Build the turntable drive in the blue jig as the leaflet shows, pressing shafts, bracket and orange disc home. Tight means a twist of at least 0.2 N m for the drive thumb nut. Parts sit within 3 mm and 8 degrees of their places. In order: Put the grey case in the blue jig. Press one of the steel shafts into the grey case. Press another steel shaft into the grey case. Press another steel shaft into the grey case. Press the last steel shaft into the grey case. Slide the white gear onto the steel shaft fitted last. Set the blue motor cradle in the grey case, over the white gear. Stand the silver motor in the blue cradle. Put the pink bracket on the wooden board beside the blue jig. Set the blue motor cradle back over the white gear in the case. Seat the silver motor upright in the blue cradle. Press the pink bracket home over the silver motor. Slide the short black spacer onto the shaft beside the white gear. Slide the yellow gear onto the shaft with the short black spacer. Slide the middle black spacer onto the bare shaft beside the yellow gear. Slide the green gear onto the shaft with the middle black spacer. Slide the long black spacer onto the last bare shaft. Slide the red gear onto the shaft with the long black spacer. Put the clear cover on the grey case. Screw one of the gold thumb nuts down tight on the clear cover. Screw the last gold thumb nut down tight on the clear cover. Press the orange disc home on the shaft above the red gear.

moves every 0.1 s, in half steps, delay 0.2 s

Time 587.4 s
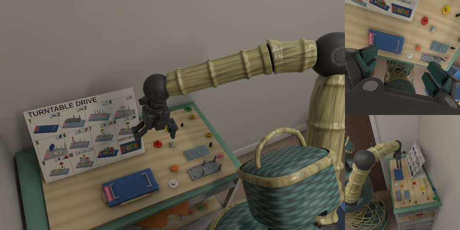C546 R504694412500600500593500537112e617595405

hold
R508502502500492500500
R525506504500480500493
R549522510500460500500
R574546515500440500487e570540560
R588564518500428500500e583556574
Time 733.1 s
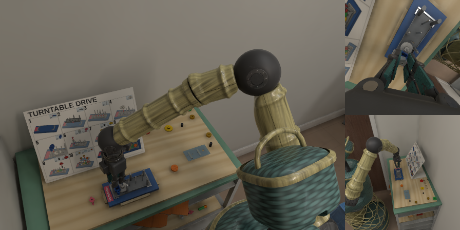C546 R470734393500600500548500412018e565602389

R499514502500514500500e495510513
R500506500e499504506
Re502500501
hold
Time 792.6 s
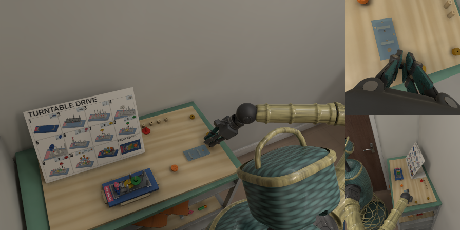C546 R569747457450586505510500600012e713676428

R437456457499518497500e444446529
R414468440498524495500e411422543
R403474432498528495500e389408547
R399478426499530497500e371406542
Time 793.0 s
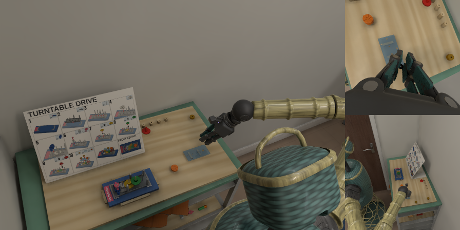C546 R557739450453588510522500598012e701664434

R398478427501530498500e360408536
R398480427500530500500e351412529
R398480427500530500500e343418518
R398478427500530500500e339422505
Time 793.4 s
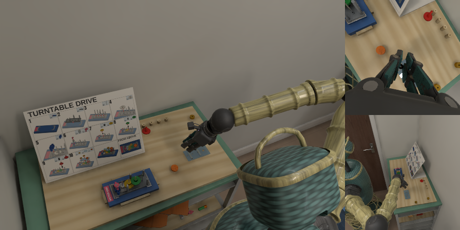C546 R532733432459589521545499589012e671644442

R398476427500532500500e337428495
R397476429501532503500e337436483
R399478430503530504500e341442471
R401480431503528504500e346448461
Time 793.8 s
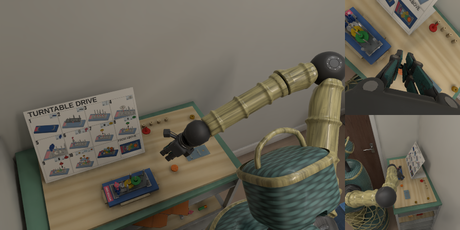C546 R510728417464588531564499577012e636628441

R406484434503526504500e358458456
R436508454503518504500e396482469
R468530479501510503500e438504492
R493526496
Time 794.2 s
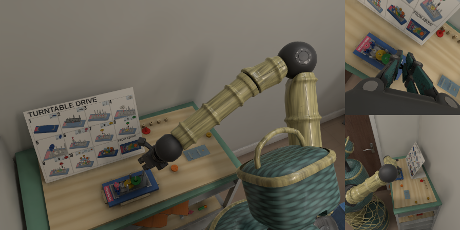C546 R494727405468587538576499565012e606619432

hold
hold
hold
hold
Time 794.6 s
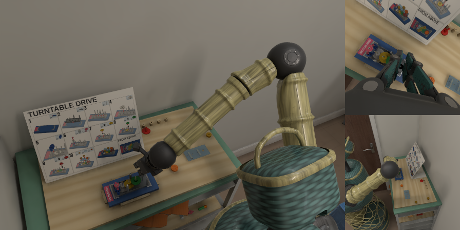C546 R493730405468587539577500564012e603620433

R498502499
R498504499
R497508501
R499510502
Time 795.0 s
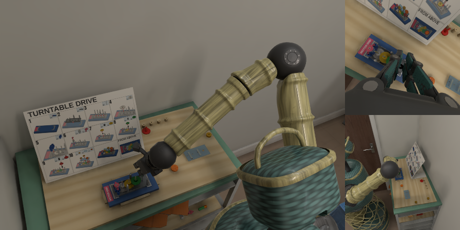C546 R493730405468587538577500564012e602620433

R500510500
R501508498
R501510498
R500510500
